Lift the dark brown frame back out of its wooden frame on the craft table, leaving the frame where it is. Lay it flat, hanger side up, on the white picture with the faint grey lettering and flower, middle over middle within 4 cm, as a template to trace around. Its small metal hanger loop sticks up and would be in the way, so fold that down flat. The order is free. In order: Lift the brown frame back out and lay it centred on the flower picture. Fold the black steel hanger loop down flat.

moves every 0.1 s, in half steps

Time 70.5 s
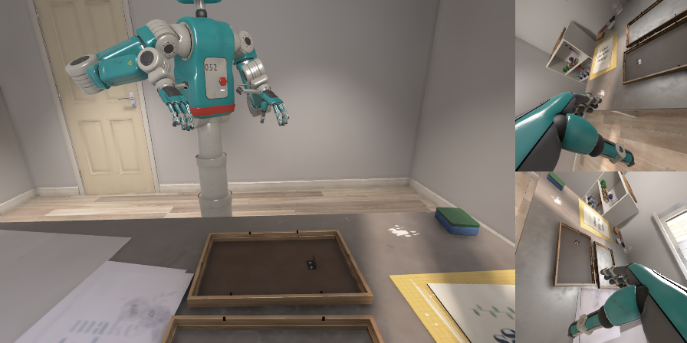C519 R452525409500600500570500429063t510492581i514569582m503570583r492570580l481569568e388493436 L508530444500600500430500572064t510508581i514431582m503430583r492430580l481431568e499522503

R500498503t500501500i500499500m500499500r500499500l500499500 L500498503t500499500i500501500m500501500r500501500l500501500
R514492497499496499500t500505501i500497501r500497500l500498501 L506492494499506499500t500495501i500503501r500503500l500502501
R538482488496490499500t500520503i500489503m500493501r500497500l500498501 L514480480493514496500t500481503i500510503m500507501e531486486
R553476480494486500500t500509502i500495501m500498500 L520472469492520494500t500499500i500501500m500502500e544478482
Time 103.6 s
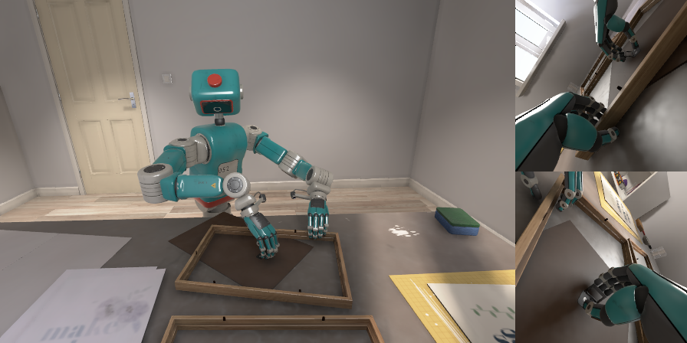C519 R500594378500600500571500429020t510516582i514547582m502546582r492547580l481547572e434558402 L530594394492594467522534591017t510482582i514455582m503455583r492456580l482454572e527572473

Rr500499500
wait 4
L499498504
L497498503
hold
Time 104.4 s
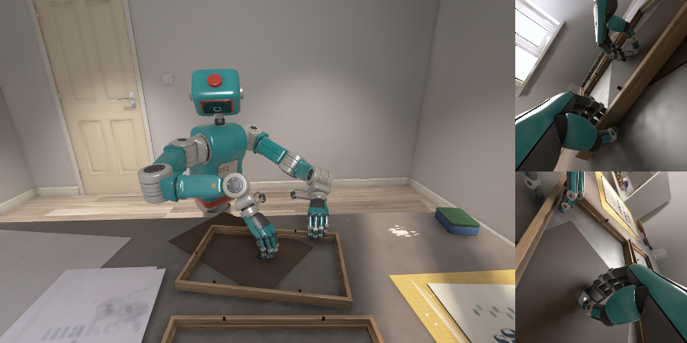C519 R500594378500600500571500430019t510516582i514546583m502546582r492546580l481547572e434558402 L530594393492594467522534591017t510482582i514455583m503455583r492456580l482454572e527572473

hold
hold
R501498504500492500500
R500498506500486500500t500504500i500494500m500495500r500496500l500495500
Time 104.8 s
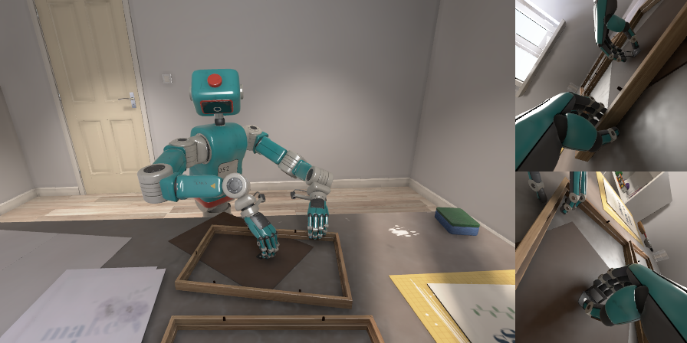C519 R501594378500600500573500432019t510517582i514545583m502546583r492546580l481547572e434558402 L530594393492594467522534591017t510482582i514455582m503455583r492456580l482454572e527572473

R499498504500488500500
Rt500504500i500494500m500495500r500496500l501495500
R500498503t500503500i500494500m500495500r500495500l501494500
Rt500503500i500494499m500495500l500494500
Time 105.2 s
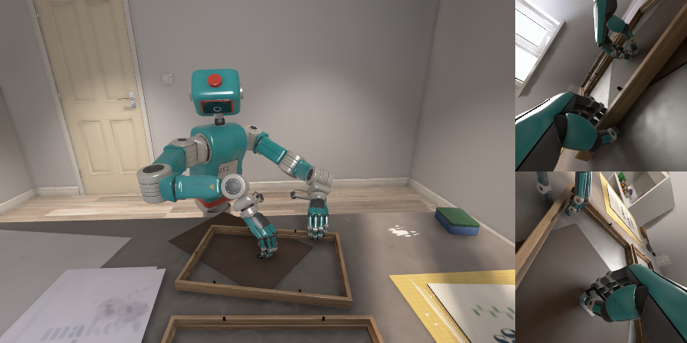C519 R501594378500600500576500435007t510521582i514538583m502539583r492540580l482540572e434558402 L530594393492594467522534591017t510482582i514455582m503455583r492456580l482454572e527572473

Rt500503500i500493499m500495500r500495500l500494500
Rt500504500m500495500r500495500l500495500
Rt500504500m500496500r500495500
Rt500504500i500499500r500496500
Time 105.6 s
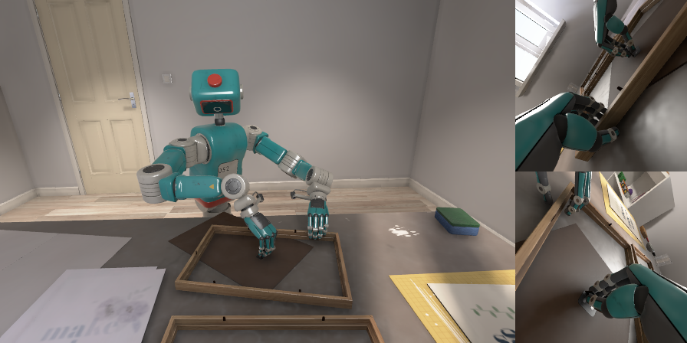C519 R501594378500600500576500435000t510524582i514534583m502533583r492534580l482534572e434558402 L530594393492594467522534591017t510482582i514455583m503455583r492456580l482454572e527572473

Rt501507497i500495498m500498499r500493500l501496500
Rt503520489i499487493m501495496
Rt505530478i498481488m501492494r501494497
Rt506531477i498482489m501492495r502492495
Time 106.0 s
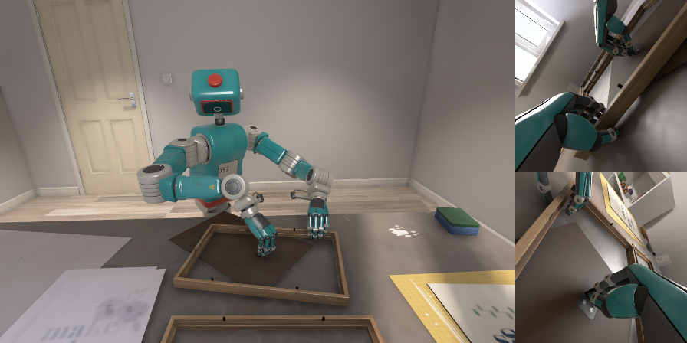C519 R501594378500600500576500435000t512530580i513530581m503530580r491533581l482530573e434558402 L530594393492594467522534591017t510482582i514455582m503455583r492456580l482454572e527572473

Rt504528480r503491495
Rt502525482i498482488m500495497r504490494
Rt502524483r504490495
R500496503t501524483i498481487r504490494
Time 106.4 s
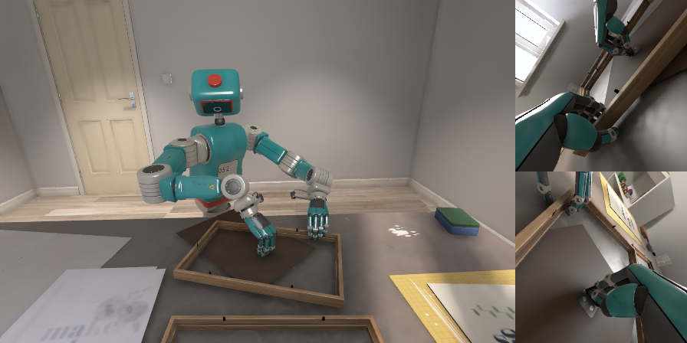C519 R501594378500600501576500435000t513531579i514531582m504529580r491531581l482530572e434558402 L530594393492594467522534591017t510482582i514455583m503455583r492455580l482454572e527572473

hold
hold
hold
L498496507
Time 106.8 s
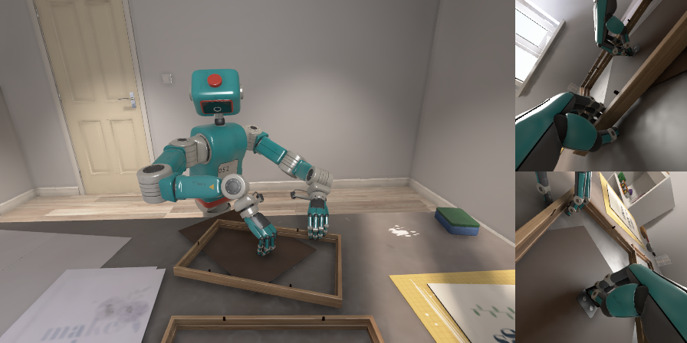C519 R501594378500600501576500435000t513531579i514531582m504528580r492531581l482530572e434558402 L530594393492594467522534591017t510482582i514455583m503455583r492455580l482454572e527572473

Rt500523484i498481488m500497498r502492494 Lt500494500i500504500m500505500r500504500l500505500
L498496507
Lt500494500i500504500m500505500r500504500l500505500
Rt499523484r504491495 Lt500495500i500504500m500501500r500505500l500505500
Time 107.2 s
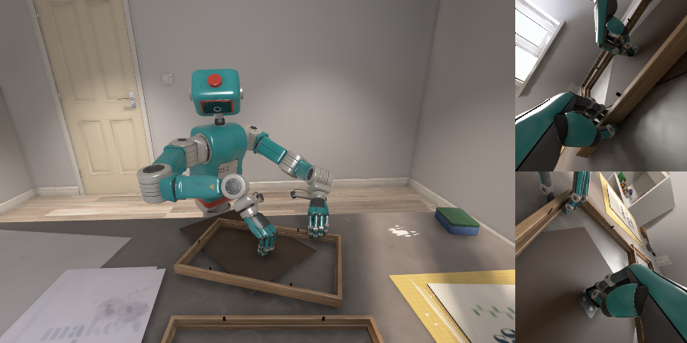C519 R501594378500600501576500435000t512531579i514531582m503528580r491530580l482530572e434558402 L530594394492594467522534591010t510478583i514459583m503459583r492460580l482460572e527572473

Lt500499499i500505500l500505500
Rr504490494 Lt500495499i500501500m500502499r500505500
Lt501488496i499503499m500504499r500501500l500501500
Rt498523485r504490494 Lt502481493i499506497m500505498r500502499
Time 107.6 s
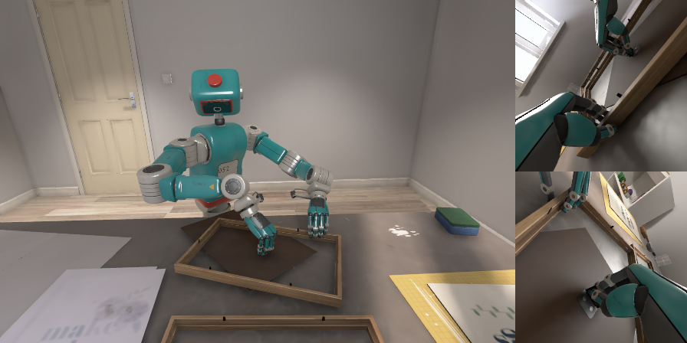C519 R501594378500600501576500435000t512531579i514531582m503528580r492530580l482530572e434558402 L530594394492594467522534591007t510477583i514461583m503460583r492462581l482463572e527572473

L499496504t502479491i500508497r500503499
L499488501507498499500t502484494i500505498l501501500
L500478500513494496500i500503499r501505498
Rt497523484m501496497r503490493 L500472500516490496500t502484493i499504498l500502499
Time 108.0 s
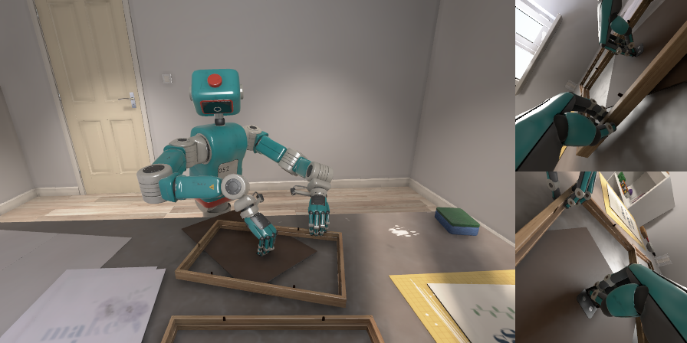C519 R501594378500600501576500435000t512531580i514531582m503528580r492529580l482530572e434558402 L531591393495596473521528594005t510476582i514462582m503461583r492462581l482463573e527569471

L499472501514490497500t502483493m500505498r501506498
L497478503511492497500
L497484503507494499500t501484493i500506498r500504498
L499490504
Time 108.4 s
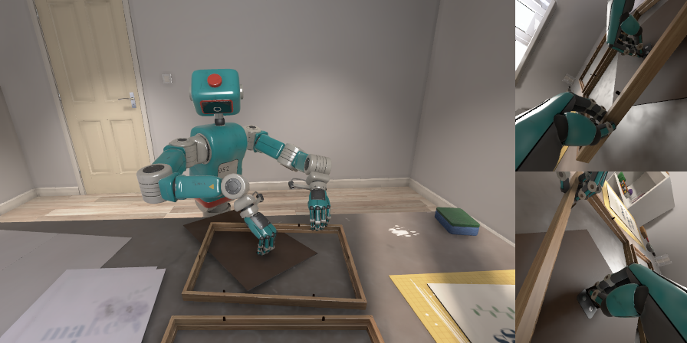C519 R501594378500600501576500435000t512531580i513531582m503528580r492529580l482530572e434558402 L531588392497598479516521596004t511475582i513461582m503461582r492463581l482464572e526564469

L497496506501498501500r501505498
hold
hold
hold
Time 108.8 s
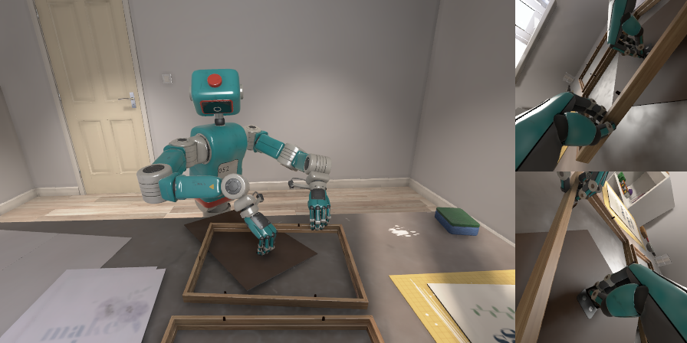C519 R501594378500600501576500435000t512531580i513531582m503528580r492529580l482530572e434558402 L531587392497598480516520597004t511475582i513461582m503461583r492463581l482464572e525564468

R501498501499516501500e511494500 L498496507500498500500
R504498501499532501500 Lt500485494l500499500
R506498500499540501500 L498496507500496500500
R504498499500542500500 L498498507501496499500
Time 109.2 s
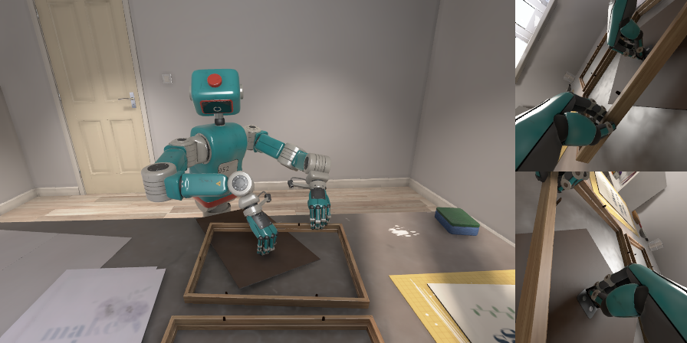C519 R502594378500600500560501420000t512531580i513531582m503528580r492529580l482530572e437557402 L531587393497598481514520597004t511475582i513462582m503461583r492463581l482463572e526564469

R504498499500542500500 L497496506501496499500
R504498499499540501500 L497494506500496500500
R506498497499540501500 L497494506501496501500
R507498496500540500500 L500494506503496500500
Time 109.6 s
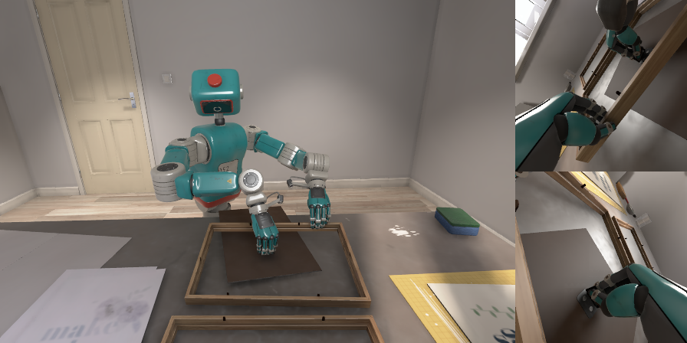C519 R503594376500600500534500406000t512531580i513531582m503528580r492529580l482530572e442558402 L531586393498598482511518598004t511475582i513462582m503461583r492463581l482463572e526563469

R506498494500540500500 L499494504503496500500
R506498494499538501500 L497494506501496499500
R504498499499524501500
L497496506500498500500t499485494r500506497
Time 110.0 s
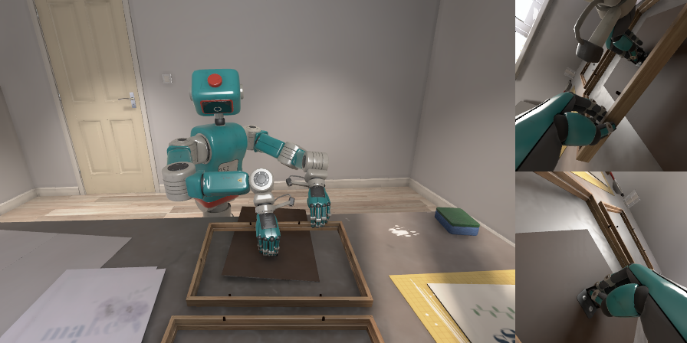C519 R504594375500600500513500401000t512531580i513531582m503528580r492529580l482530572e448558403 L531586393499599483509517598004t510475582i513462582m503461583r492463581l482463572e526562468

hold
hold
Ri498480486r502490493
R502486490500496500500 L500492506504498499500
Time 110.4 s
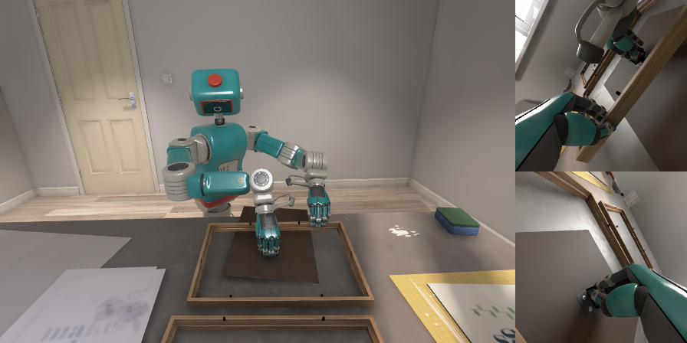C519 R504594375500600500513500401000t512531580i513531582m503528580r492529579l482530572e448558403 L531586393499599483509517598004t510475582i513462582m503461582r491463581l482463572e525562468

R505468465500490500500 L499482504513496499500
R508448448497488500500 L496474501513496499500
R507436444497488500500i498482488r502492494 L496472501
R505428448494492500500 L497476506
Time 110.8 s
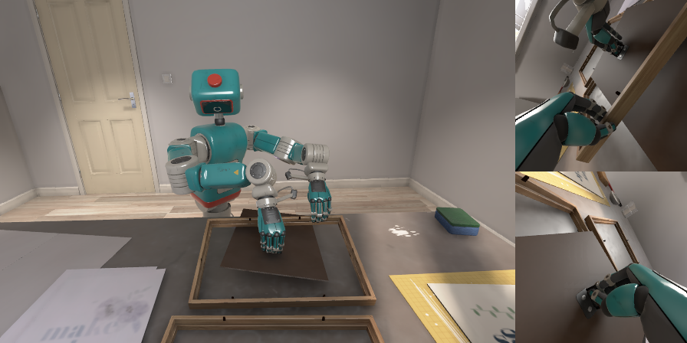C519 R506583363500600499521499402000t512531580i513531582m503527579r493527578l482530572e451554404 L531581392500600490507510599004t510475582i513462582m503461582r491463581l482463572e522557465

R504422455493494498500 L498482507500500500500e493478493
R501418460489496497500m500498499 L498486507e494480494
R498414469486496497500 L498490507497500500500e497492494
R495412480483496497500 Le499500499
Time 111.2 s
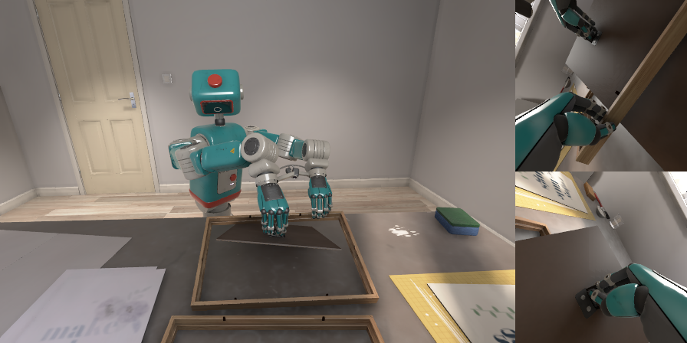C519 R506566354502600491525491403000t512530580i514531582m504527579r492527578l482530572e458546407 L531579392500599490507510599004t510475582i513462582m503461583r491463581l482463572e522554464

R494410491480496494500m499500500
R492408500477498494500
R493408507477498494500
R494410511479498495500t497524483m501497497 L496500507
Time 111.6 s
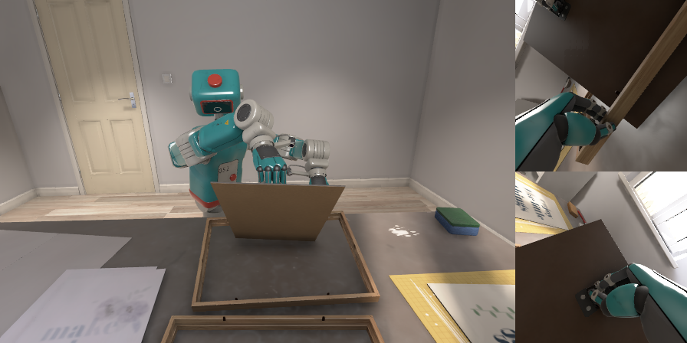C519 R506546353507597476526475407000t512530580i514531582m503527579r492527578l482530572e459538409 L531579392500599490507510599004t510475582i513462582m503461583r491463580l482463572e522554465

R493416515482500495500 L497504508500500500500t498485494i500505498m500504498r501506497
R490432518486498494500 L497516511e504506504
R490454515 L498532516494500500500e521522516
R491476511496498499500m500498499 L500544517484498501500e533540529
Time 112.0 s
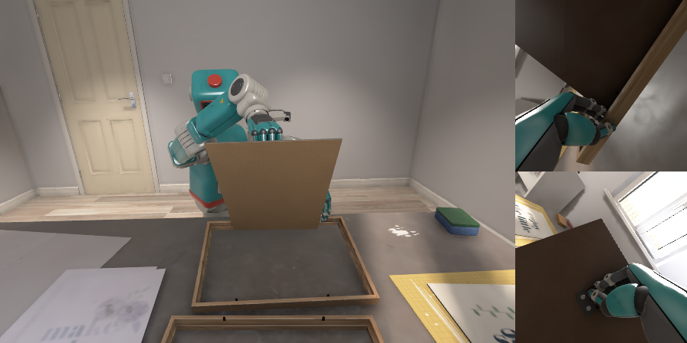C519 R505534354510594468526467409000t512530580i514531582m503527579r492527578l482530572e458532412 L531584393500599487507513599004t510475582i513461582m502461582r491463580l482463572e525556467

L500552517473498501500e536554540
R497498508 L498548516470500501500
Ri498481488m500501501r502494496 L496536513475502502500
R496500507 L496522510482500501500
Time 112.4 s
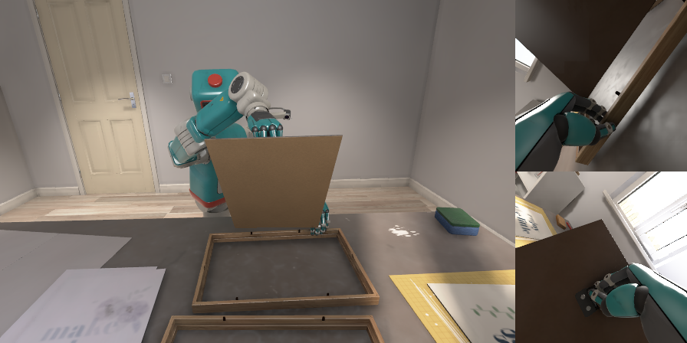C519 R505533354510594467526466410000t512530580i514531582m504527579r492527578l483530572e458531412 L531593394498595469507531595004t509475582i513461582m502461582r491463580l482463572e531566475

L498514507489500500500
L497506506494500500500
Rm499500500
L499500504
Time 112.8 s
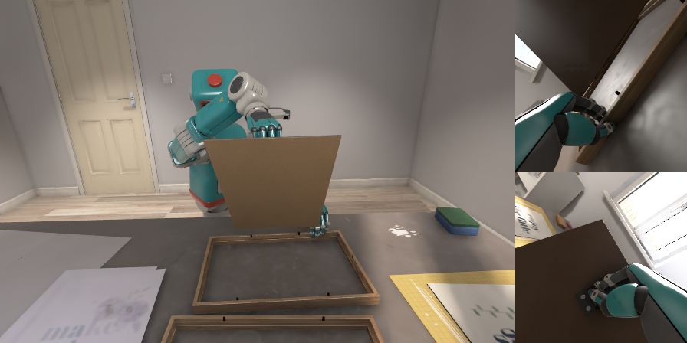C519 R505533354510594467526466410000t512530580i513531582m503527579r492527578l483530572e458531411 L531594394498594465507535593004t510475582i513461582m502461582r491463580l482463572e532568477

Rm500499499 L499500504
Rm501497498
hold
hold
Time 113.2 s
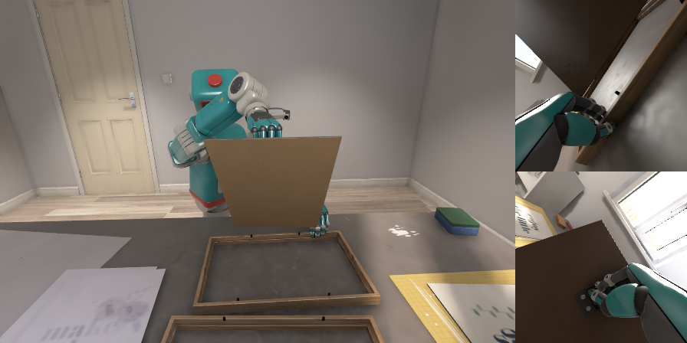C519 R505533354510594467526466410000t512530580i513531582m503527579r492527578l483530572e458531412 L531594394498594465507535593004t510475582i513461582m502461582r491463580l482463572e532568477

R480494503499490499500
R463488499497480500500e455502479 Lt499489496i500504499m500503499r501505498
R458486502500472500500e451500481 Lt499496499i500501500m500501500r500502499
R463488505506468503500 Lt500501500i500499500m500499500r500499500l500499500
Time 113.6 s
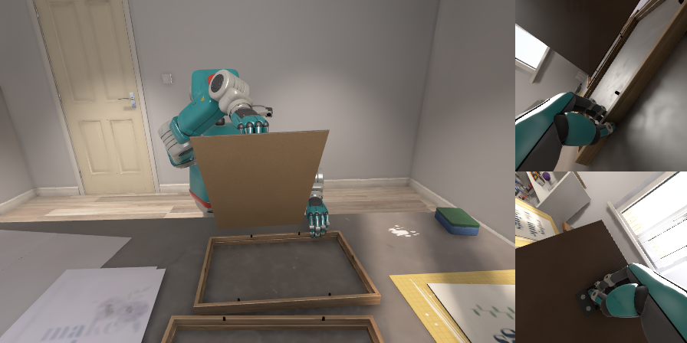C519 R498531354514594469540466415000t512530580i513531582m503526579r493527578l483530572e449532408 L531594394498594465507535593005t510476583i513461583m502461582r491463580l482463572e532568477

R470492509508464506500 Lt500503500i500497500m500497500r500497500l500496500
R474494514510464507500 Lt500505500i500495500m500494500r500496500l500495500
R473496518511462509500 Lt500512499i500489500m500489500r500489500l500490501
R470498521511462509500 Lt500510500i500488500m500489501r501490500l499490501
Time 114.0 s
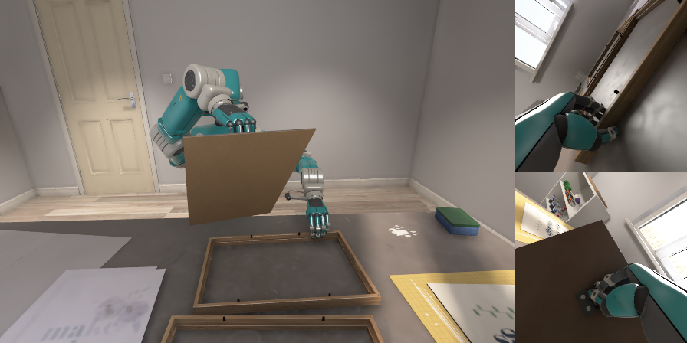C519 R493530356516597480563474427000t512530580i513531582m503526579r493527578l483530572e445531407 L531594394498594465507535594021t510483582i513452583m502452582r491455581l482455572e532568477

R468500525510462507500i498481487r502495497 Lt500506500i500495500m500496501r501494500l500493500
R466504528508462509500 Lt500504500i500501500m500501500
R466506531508462511500 Lt500504500
R467506532508462511500t497525482r502494496 Lt500504500
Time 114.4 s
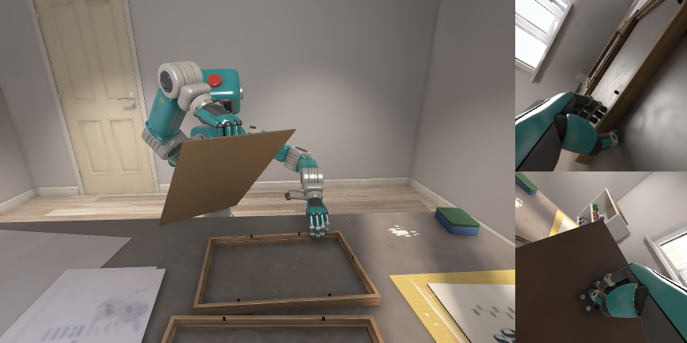C519 R487531360514598490580482443000t512530580i513531582m503526579r492526578l483530572e441531407 L531594394498594465507535594025t510485582i513450583m502451583r492451581l482450572e532568477

R467506532507464513500 L499492504t500504500
R467510532507464513500 L499484504
R468512533505464514500r501495496 L497470506t500501500
R468514533504464516500 L497462506t500499500
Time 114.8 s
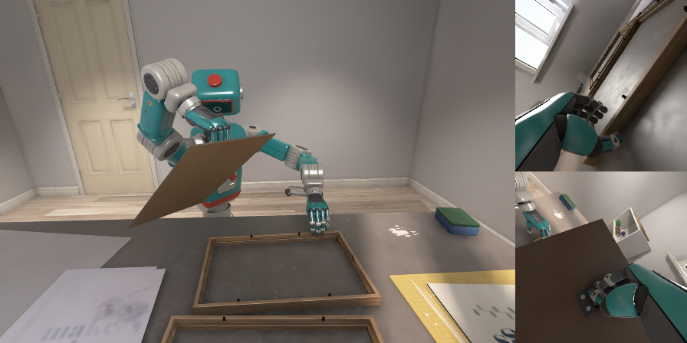C519 R479533367506600498595494469000t512530580i513531582m503526579r493527578l483530572e439532406 L531590394498594465507535594028t510489582i513451583m502451582r492451581l482450572e532567477

R470516532504464516500r501496497 L498458507
R470516529504464516500r500497498 L505458511499502501500
R470516526503464517500 L519456529496504501500
R471516525501462516500r502495497 L536454546494508500500
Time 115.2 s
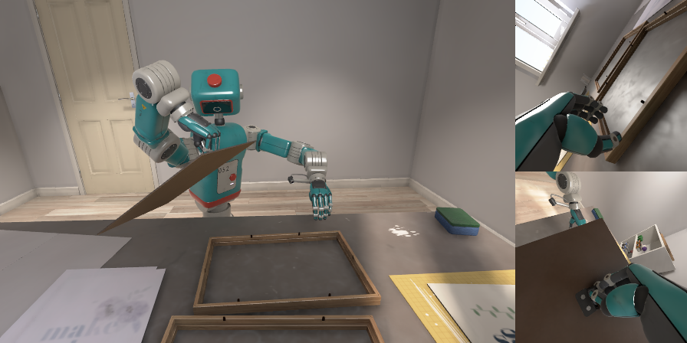C519 R473537371495600500600505495000t512530580i513531582m503527579r492527578l483530572e437533406 L534581397497593464509536593027t510488582i513451583m502451582r492451581l482450572e535563479

R470516524501462516500r503494496 L549456559493512501500
R469516519498464516500 L553458563492512500500
R470518515497464517500 L546466556492510500500
R470520512497464517500 L536476543494508500500
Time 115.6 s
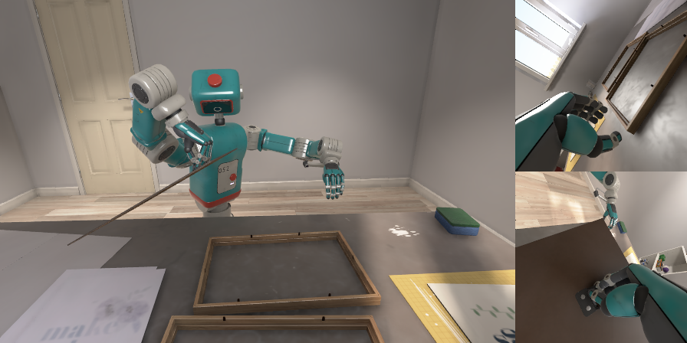C519 R466541374484599496596516522000t512530580i513531582m503526579r492527578l483530572e436533406 L544574408494591459516541590027t510488582i513451583m502451582r492451581l482450572e540562488

R470518509496464515500 L519488526
R472518505496464515500 L505494511499502501500
R470518501494464517500 L499498504
R470520498494464517500
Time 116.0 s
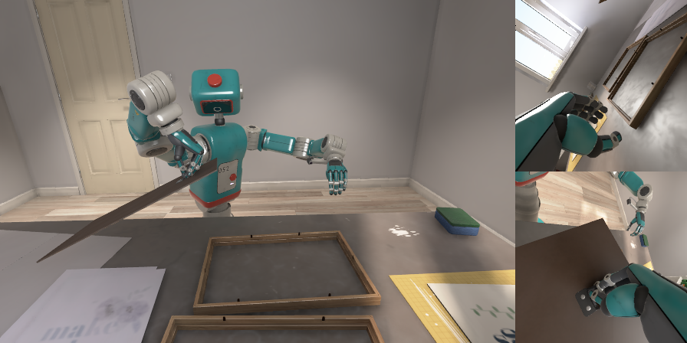C519 R460545373476596488585527546000t512530580i513531582m503526579r492527578l483530572e433531407 L546573410492591459517542589027t510488582i513451583m502451582r492451581l482450572e541563490

R468520495493464518500
R468520492491464517500
R465522490491464517500
R466522488493464515500
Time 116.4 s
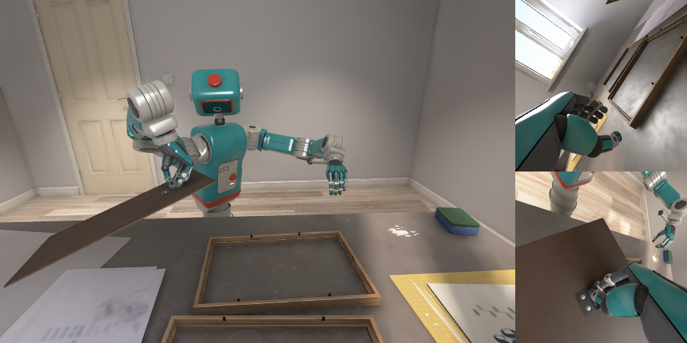C519 R453549370470592475566539564000t512530580i513531582m503526579r492527578l483530572e433529407 L546573410492591459517542589027t510488582i513451583m502451582r492451581l482450572e541563490

R465522487491464514500
R466522485490462513500
R466524485493462513500
R466524483494462514500
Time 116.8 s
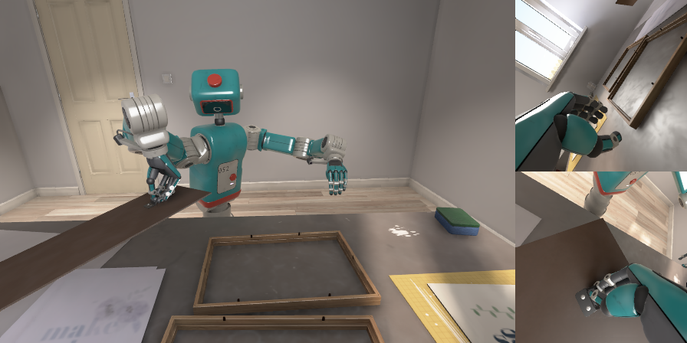C519 R446554365470588463543547577000t512530580i513531582m503526579r492527578l483530572e430531407 L546573410492591459517542589027t510488582i513451583m502451582r492451581l482450572e541563490

R465524481494464514500
R465522481493464515500
R465524478493464518500
R464526477493464518500
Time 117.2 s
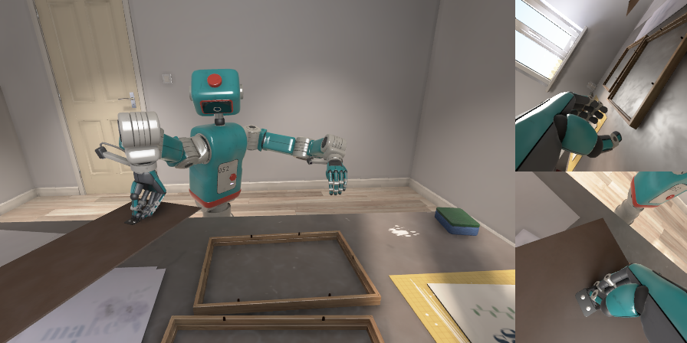C519 R439560359472583452516554583000t512530580i513531582m503526579r492527578l483530572e429533406 L546573410492591459517542589027t510488582i513451583m502451582r492451581l482450572e541563490

R462526475493466518500
R461526474491466520500
R462526473491466520500
R464524474491468517500
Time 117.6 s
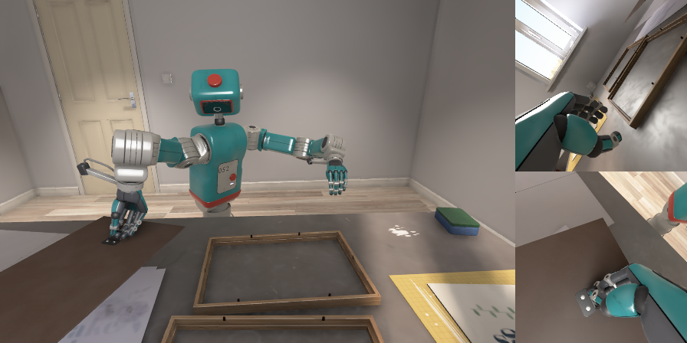C519 R430565352474576441488558580000t512530580i513531582m503526579r492527578l483530572e426536405 L546573410492591459517542589027t510488582i513451583m502451582r492451581l482450572e541563490

R478514486493480513500
hold
hold
R500496506
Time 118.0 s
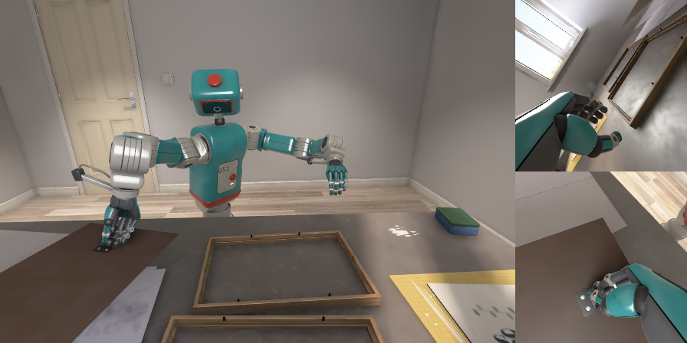C519 R429567350475574438481559578000t512530580i513531582m503526579r492527578l483530572e425538405 L546573410492591459517542589027t510488582i513451583m502451582r492451581l482450572e541563490

hold
hold
R489512511500486497500
R479530518501474496500
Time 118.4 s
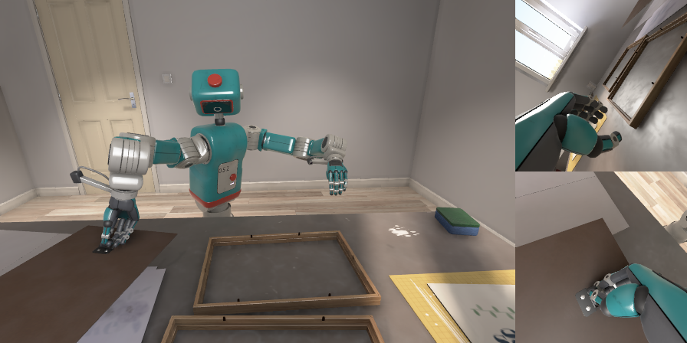C519 R428568351478575437478559578000t512530580i513531582m503526579r492527578l483530572e423538405 L546573410492591459517542589027t510488582i513451583m502451582r492451581l482450572e541563490

R477550519503472494500
R484564515504478496500
R491572511507488499500
R497572506507496499500
